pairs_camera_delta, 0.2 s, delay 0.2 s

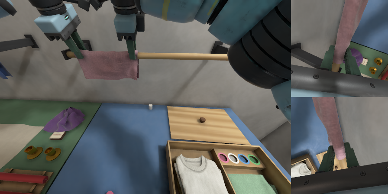R -45 -160 351, 1 51 86, 6 -86 51, 24. L -240 -167 361, 2 51 86, -5 86 -51, 24. Base. Head 0 38. Camera 481, 0 -79 -62

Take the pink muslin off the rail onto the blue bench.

R: position x=-1 y=-3 z=-8 rotation rx=-0.3 ry=+0.0 rz=+0.1 grip=-4 | L: position x=+0 y=-3 z=-8 rotation rx=+0.0 ry=-0.1 rz=+0.0 grip=-4 | base forward=+0 left=+0 turn_left=+0.0 | head pan=+0.0 tilt=+0.1
